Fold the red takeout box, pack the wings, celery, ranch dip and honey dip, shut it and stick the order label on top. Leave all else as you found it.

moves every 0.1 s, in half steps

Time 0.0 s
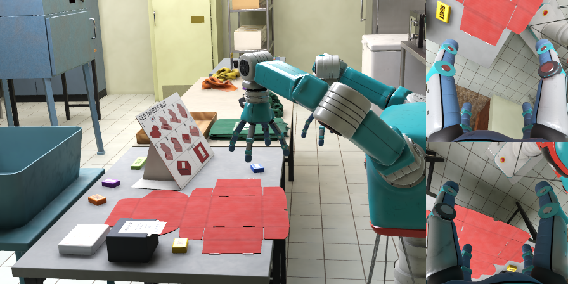C516 R580621678500600499460499408126t500427623i572500623m500572623r428500623e597581747 L523607600501600499540500592126t500573623i573500623m500427623r427500623e563569542

R502498499 L502498499
R502494499 L502494499
R502484499e496498498 L503484500e489504496
R503472500e496492498 L503470500e485498495
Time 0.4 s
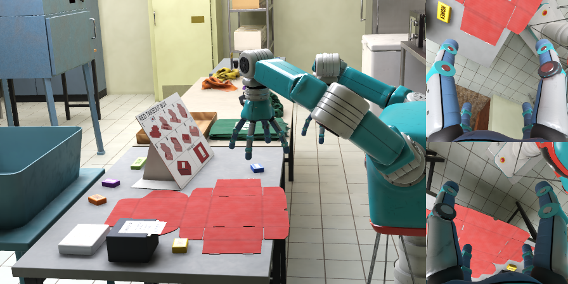C516 R580619678500600499460499408126t500427623i572500623m500572623r428500623e596581746 L523605600501600499540500592126t500573623i573500623m500427623r427500623e562569542

R502462499e497480497 L503462497e486488496
R503454500e499472496 L503452497e487480498
R503444500e500466494 L502446499e487474500
R502450499e502464496 L500450500e493470501
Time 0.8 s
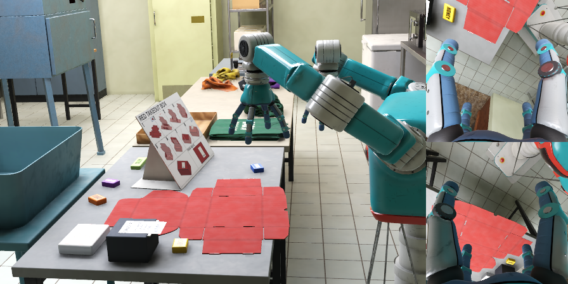C516 R581608678500600499460499408126t500427623i572500623m500572623r428500623e596575746 L523594599501600500540500592126t500573623i573500623m500427623r427500623e559565541

R502458499e500468497 L501458502e494470500
R502460499e500468497 L503460500e494470500
R502458499e502466499 L502458499e494470500
R502456499e502466499 L502456499e494470500
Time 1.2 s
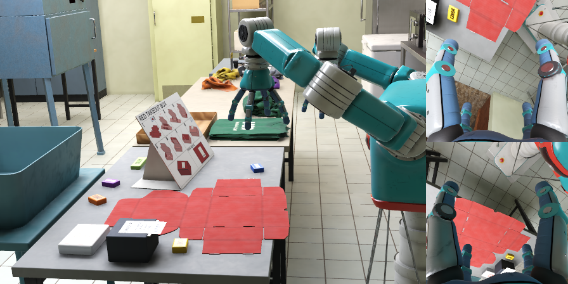C516 R581599677500600499460499408126t500427623i572500623m500572623r428500623e597567745 L523585599501600499540500592126t500573623i573500623m500427623r427500623e558558542

R500456500e502466499 L503456500e496468501
R500460500e502468499 L501460502e497470500
R503464500e500470500 L500464500e494472500
R502460499e500466500 L502460499e494472500
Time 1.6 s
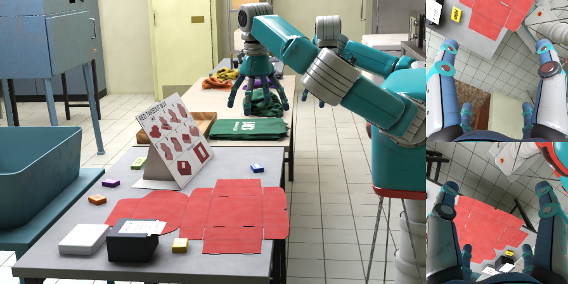C516 R581592678500600500460499408126t500427623i572500623m500572623r428500623e597560745 L523578600501600499540500592126t500573623i573500623m500427623r427500623e557551542

R502460499e502466499 L502460499e494470500
R502460499e499468498 L502460499e494472500
R502456499e499466498 L501456502e491472502
R500456500e499466498 L500456500e490474503
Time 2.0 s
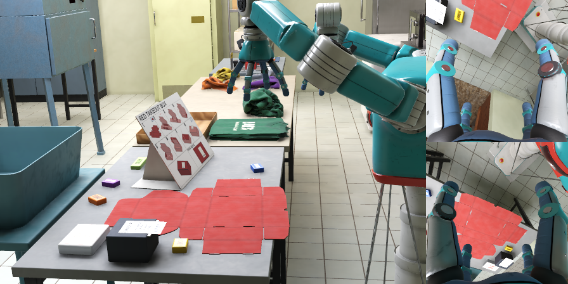C516 R580582677500600499460499408126t500427623i572500623m500572623r428500623e597552744 L523568600501600499540500592126t500573623i573500623m500427623r427500623e555545542

R501464502e497470500 L502462499e490478501
R503472500e497476503 L502472499e492480497
R502484499e497490500 L502486499e492494499
Le493508501
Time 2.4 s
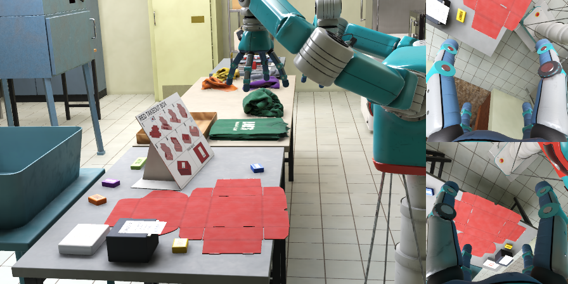C516 R581578678500600500460499408126t500427623i572500623m500572623r428500623e596547744 L523564599501600499540500592126t500573623i573500623m500427623r427500623e553541542

hold
hold
hold
L503496500
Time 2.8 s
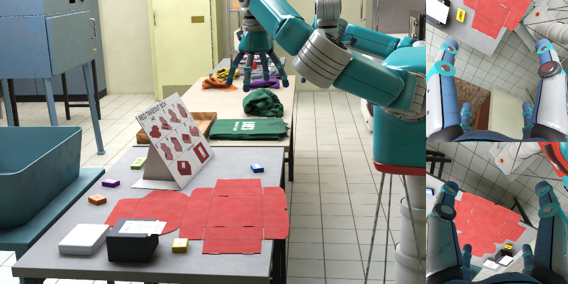C516 R580577678500600500460499408126t500427623i572500623m500572623r428500623e596547744 L523564599500600499540501592126t500573623i573500623m500427623r427500623e552542542

B503500504
B511500516
B521501534
L497498497 B531502550
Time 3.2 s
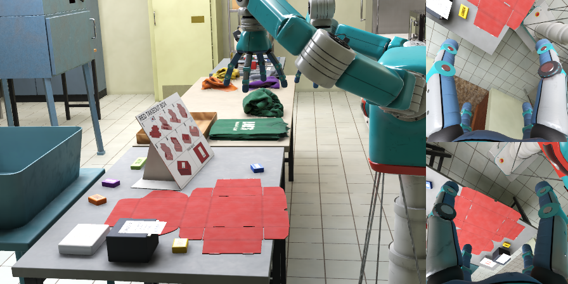C516 R575577677499600499464499407126t500427623i572500623m500572623r428500623e588547744 L521563596500600499536501593126t500573623i573500623m500427623r427500623e553542540

B538503560
R497498497 B542504564
L500498500 B542506560
B539508547
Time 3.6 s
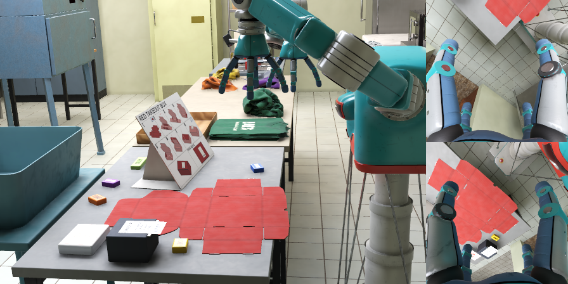C516 R551577666500600499488499401126t500427623i572500623m500572623r428500623e551547736 L519563575501600499512501599126t500573623i573500623m500427623r427500623e563542530

R500498500 B532510529
B522511512
R505496503 L504496505 B511512494
hold
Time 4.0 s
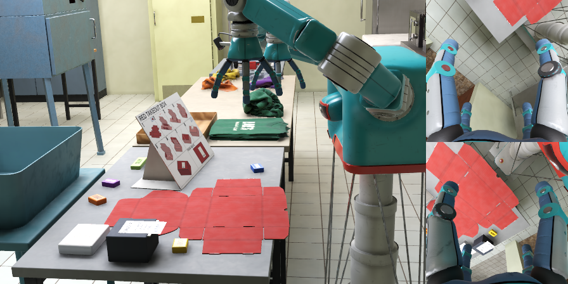C516 R542577664500600500493500400126t500427623i572500623m500572623r428500623e534547731 L514564571501600500507500600126t500573623i573500623m500427623r427500623e564542527

hold
hold
hold
hold
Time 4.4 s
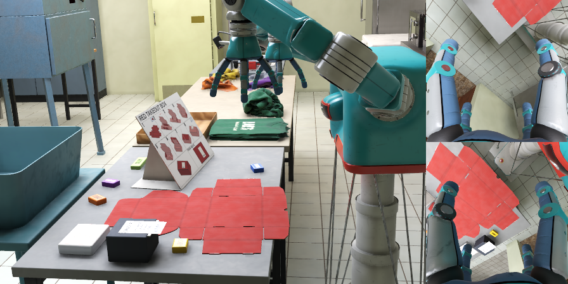C516 R543577665500600499492499400126t500427623i572500623m500572623r428500623e536547733 L514564572501600499507500600126t500573623i573500623m500427623r427500623e561542528

L501496502
hold
hold
hold
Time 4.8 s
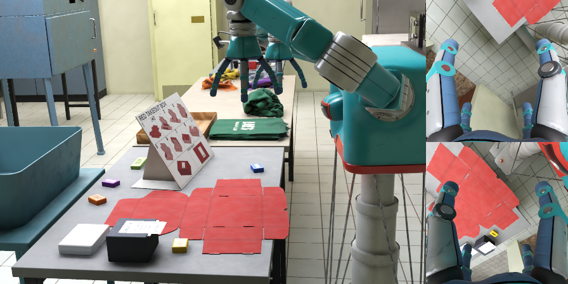C516 R543577665500600499492499400126t500427623i572500623m500572623r428500623e536547733 L514564572501600499508500600126t500573623i573500623m500427623r427500623e561542528

B500500500
L501498502
L502504506502500499500
L502512514506502498500
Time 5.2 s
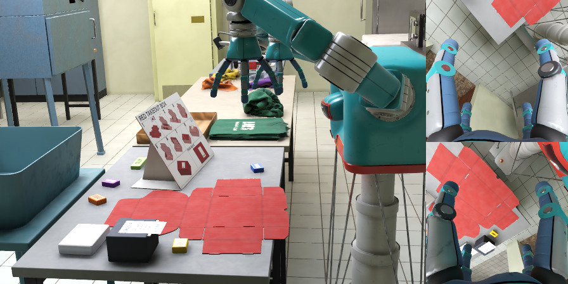C516 R543577665500600499492499400126t500427623i572500623m500572623r428500623e536547733 L514565573501600501508499600126t500573623i573500623m500427623r427500623e561542528

L502522524510504494500
L504530533513504491500
L507538542518504490500
L510544549522504486500
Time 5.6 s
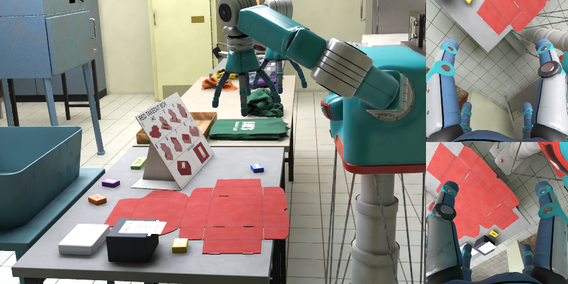C516 R543577665500600499492499400126t500427623i572500623m500572623r428500623e536547733 L515571580507599510510489599126t500573623i573500623m500427623r427500623e559545528

L515550558525502484500
L522552568530500480500
L530554575535498476500
L536554579538494470500
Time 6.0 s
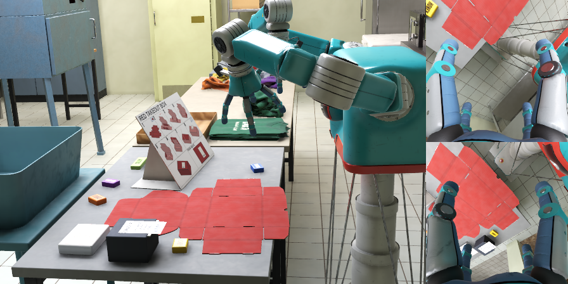C516 R543577665500600499492499400126t500427623i572500623m500572623r428500623e536547733 L521585598525590535505463593126t500573623i573500623m500427623r427500623e556551527

L542550583540490466500
L547542583541484462500
L550534583543480455500
L550528583542474448500
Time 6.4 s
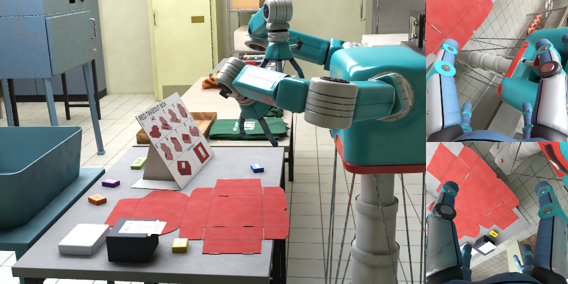C516 R543577665500600499492499400126t500427623i572500623m500572623r428500623e536547733 L532593617543563565478438575126t500573623i573500623m500427623r427500623e554561526

L545520580540468442500
L540514574538462436500
L529510568534456432500
L515508558528452428500
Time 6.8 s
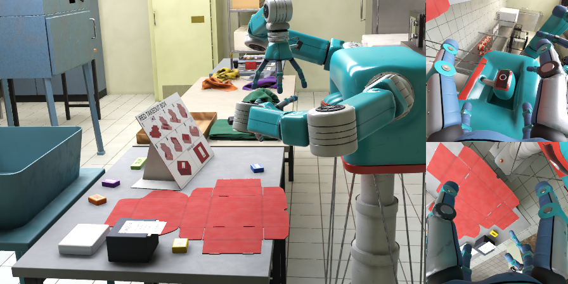C516 R543577665500600499492499400126t500427623i572500623m500572623r428500623e536547733 L539596634540520590428446544126t500573623i573500623m500427623r427500623e555575525

L497510549523450428500
L481516540517448430500
L466524531511448436500
L453532525503448442500e511548504
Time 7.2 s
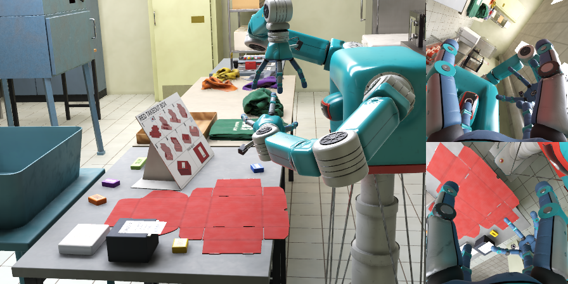C516 R543577665500600499492499400126t500427623i572500623m500572623r428500623e536547733 L533600642505497600401489505126t500573623i573500623m500427623r427500623e559589524

L443542517494448450500e507536505
L440552509486450459500e502532509
L440556501480452464500e498528510
L444562496473458468500e492524512
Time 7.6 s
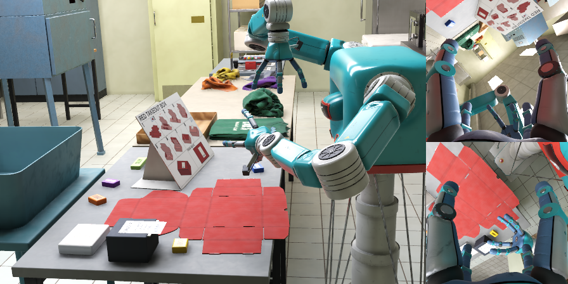C516 R543577665500600499492499400126t500427623i572500623m500572623r428500623e536547733 L519612644470513594407518468126t500573623i573500623m500427623r427500623e559596525

L451564492468462472500
L461566486465468475500e487518516
L475568480462472474500e487518516
L489568475461478473500e486514517
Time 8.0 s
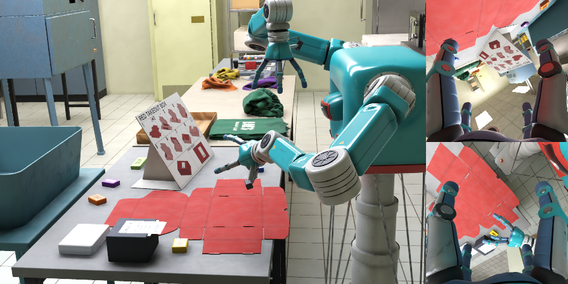C516 R543577665500600499492499400126t500427623i572500623m500572623r428500623e536547733 L511629640456544578422523442126t500573623i573500623m500427623r427500623e556600529

L501564473459484474500e486514517
L511560472459488474500e486514517
L522556471459492474500e486514517
L531550468459498474500e487512516
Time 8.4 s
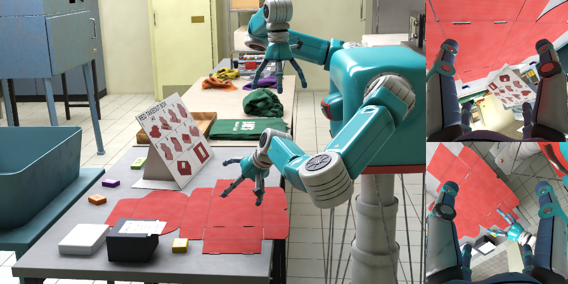C516 R543577665500600499492499400126t500427623i572500623m500572623r428500623e536547733 L513642634461570559430519431126t500573623i573500623m500427623r427500623e553604533

L535542467462502474500e489510518
L538536468464504476500e489510518
L539528469466506476500e489510515
L539520469469508479500e489508515
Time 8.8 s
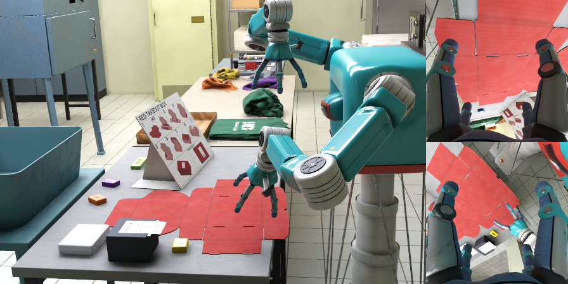C516 R543577665500600499492499400126t500427623i572500623m500572623r428500623e536547733 L523651625479591536431512429126t500573623i573500623m500427623r427500623e551606536

L538516470472508479500e490506513
L536510474474508482500e490506513
L530506477479508484500e492506512
L527502479481508487500e495506510
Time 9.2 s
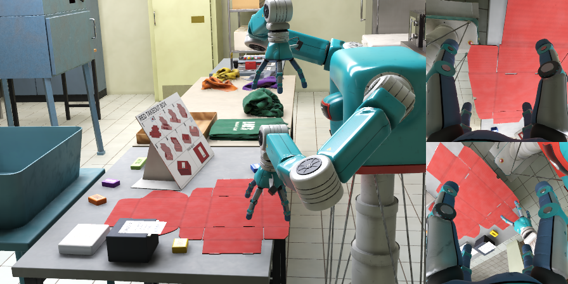C516 R543577665500600499492499400126t500427623i572500623m500572623r428500623e536547733 L530654619494598519428509432126t500573623i573500623m500427623r427500623e549607539

L521500482485508489500e497504508
L518500484489506491500e498504507
L514498488492504494500e498504504
L509496495495504497500
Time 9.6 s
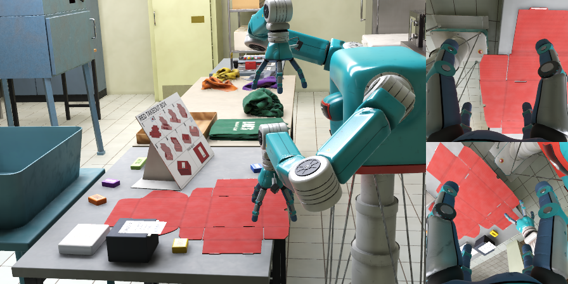C516 R543577665500600499492499400126t500427623i572500623m500572623r428500623e536547733 L534654616500599511425508434126t500573623i573500623m500427623r427500623e549608540

L504498499
hold
L502498499
hold
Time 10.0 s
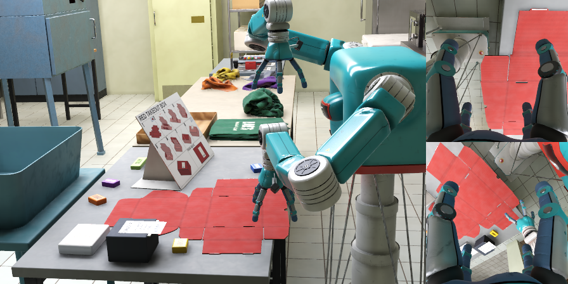C516 R543577665500600499492499400126t500427623i572500623m500572623r428500623e536547733 L534654616501599511425507435126t500573623i573500623m500427623r427500623e549608540

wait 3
L503496500
L503494500
hold
hold
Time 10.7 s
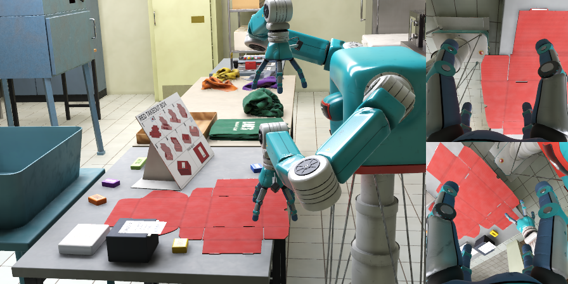C516 R543577665500600499492499400126t500427623i572500623m500572623r428500623e536547733 L534654616500599511425507435126t500573623i573500623m500427623r427500623e549608540

R498504501500498500500 Lt500499500i499500500m500501500r501500500
R484540509500488500500e501504523 Lt500491500i491500500m500509500r509500500
R467578517500476500500e501510538 Lt500488500i488500500m500512500r512500500
R459592522500472500500e496532538 Lt500489500i489500500m500511500r511500500
